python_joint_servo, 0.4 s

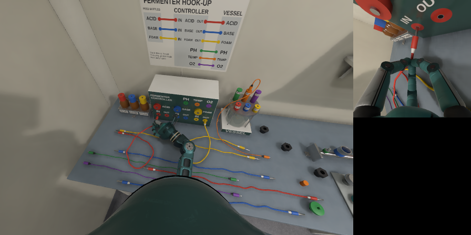R joints 10 2 93 103 -57 89, 544 120 52, 60 67 -44, -32 -30 -90, 0, tips 0 -11 154, 5 3 153, -7 4 153. Torso joints 657. Base. Camera 104 -1 695, 61 -1 -79, -1 -100 0
arm.servo_j([0.181, 0.031, 1.625, 1.806, -0.994, 1.552])
arm.gripper.move(0.000)
arm.move_thumb(0.000, -0.011, 0.154)
arm.move_index(0.005, 0.003, 0.153)
arm.move_middle(-0.007, 0.004, 0.153)
torso.move(0.657)
base.move(0.000, 0.000, 0.000)

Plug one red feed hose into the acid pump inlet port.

arm.servo_j([0.181, 0.056, 1.595, 1.807, -0.993, 1.546])
arm.gripper.move(0.030)
arm.move_thumb(0.000, 0.018, 0.136)
arm.move_index(-0.026, -0.015, 0.125)
arm.move_middle(0.023, -0.013, 0.127)
base.move(0.000, 0.000, 0.001)
